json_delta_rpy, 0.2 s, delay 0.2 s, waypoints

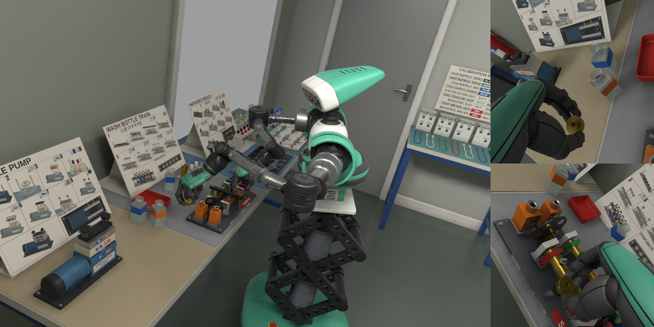R 339 110 93, 1 0 -100, 97 23 1, 14, tips 13 33 124, 22 65 125, 6 59 124, -10 43 56, -22 42 51. L 501 331 137, 0 1 -100, -87 -49 0, 18, tips 14 -29 124, 23 -63 125, 6 -63 125, -11 -43 56, -22 -42 51. Base. Camera 255 1543 882, 5 -91 -42, -98 -14 17

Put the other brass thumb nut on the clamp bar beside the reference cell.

{"right": {"position": {"x": -0.4, "y": 2.5, "z": -0.4}, "rotation": {"roll": -0.4, "pitch": 0.6, "yaw": 0.2}, "grip": 0.18, "thumb": {"thumb_x": 0.1, "thumb_y": -1.2, "thumb_z": 0.1}, "index": {"index_x": 0.1, "index_y": 2.1, "index_z": 0.3}, "middle": {"middle_x": 0.0, "middle_y": 2.3, "middle_z": -0.1}, "ring": {"ring_x": 0.1, "ring_y": -0.4, "ring_z": 0.0}, "little": {"little_x": 0.6, "little_y": -0.7, "little_z": 0.5}}, "left": {"position": {"x": 0.0, "y": 1.0, "z": -0.1}, "rotation": {"roll": -0.1, "pitch": 0.0, "yaw": 0.0}, "grip": 0.03, "thumb": {"thumb_x": 2.7, "thumb_y": -22.9, "thumb_z": -7.9}, "index": {"index_x": -1.3, "index_y": 13.5, "index_z": -4.7}, "middle": {"middle_x": -0.2, "middle_y": 9.3, "middle_z": -3.8}, "ring": {"ring_x": -0.2, "ring_y": -0.2, "ring_z": -0.1}, "little": {"little_x": 0.4, "little_y": 0.0, "little_z": -0.1}}, "base": {"forward": 0.6, "left": 0.6, "turn_left": 0.0}}
